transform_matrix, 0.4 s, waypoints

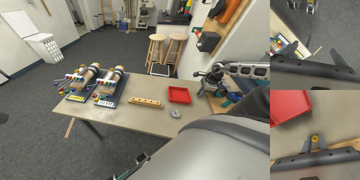R 222 -613 816, 0 0 -100, 65 -76 0, 24. L 334 227 1095, 0 0 -100, 0 100 0, 110. Base. Head -31 47. Camera 108 -41 1279, 59 -35 -73, -51 -86 0
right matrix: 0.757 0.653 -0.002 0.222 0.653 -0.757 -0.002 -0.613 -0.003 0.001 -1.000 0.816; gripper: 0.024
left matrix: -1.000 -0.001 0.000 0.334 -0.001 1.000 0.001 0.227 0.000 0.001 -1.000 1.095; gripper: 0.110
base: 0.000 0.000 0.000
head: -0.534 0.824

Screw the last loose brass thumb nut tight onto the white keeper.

right matrix: 0.730 0.683 0.001 0.227 0.683 -0.730 0.001 -0.606 0.001 0.000 -1.000 0.853; gripper: 0.012
